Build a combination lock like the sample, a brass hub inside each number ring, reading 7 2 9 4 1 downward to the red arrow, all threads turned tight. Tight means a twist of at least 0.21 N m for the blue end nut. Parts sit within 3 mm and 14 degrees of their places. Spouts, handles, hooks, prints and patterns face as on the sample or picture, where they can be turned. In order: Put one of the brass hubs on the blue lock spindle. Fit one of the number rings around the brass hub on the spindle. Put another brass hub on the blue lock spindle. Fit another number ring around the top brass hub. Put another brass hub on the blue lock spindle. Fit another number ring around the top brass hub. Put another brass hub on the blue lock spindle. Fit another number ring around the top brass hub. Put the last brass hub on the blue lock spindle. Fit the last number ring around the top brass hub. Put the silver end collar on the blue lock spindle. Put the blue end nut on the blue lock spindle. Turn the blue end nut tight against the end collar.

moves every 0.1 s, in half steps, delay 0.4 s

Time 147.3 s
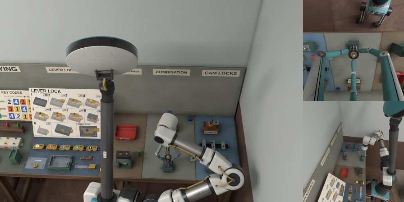C548 R509883502501600503417499556041t500474699i523514699m476514699e574836443

R618528547498522501500i501500500
R615558544497524499500m500500501e525560479
R604582541499524498500e524560475
R587602533499524498500e523562473
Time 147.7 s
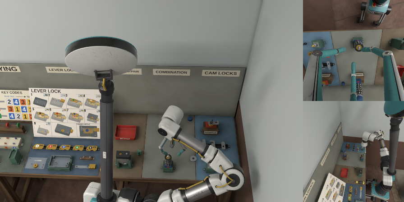C548 R518875506501600503420499560058t500464699i530518699m469518699e575837441

R566614526499522498500e520560477
R544614517499522498500e517554476
R521606507500520500500
R508582503500516500500
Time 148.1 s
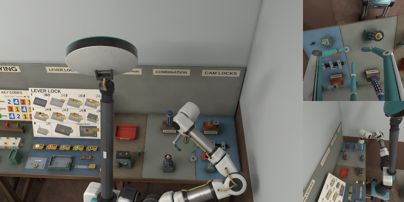C548 R538886513500600501429499571058t500464699i531518699m469518700e579846438

R500558500500512500500
R497532499
hold
hold
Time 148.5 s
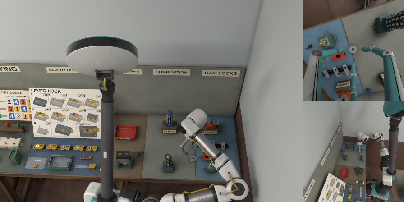C548 R544904515500600500438500578058t500464699i531518699m469518700e581854435

hold
hold
R497504499t500503500i498499500m503498500
R497512499t500505500i496498500m504497500
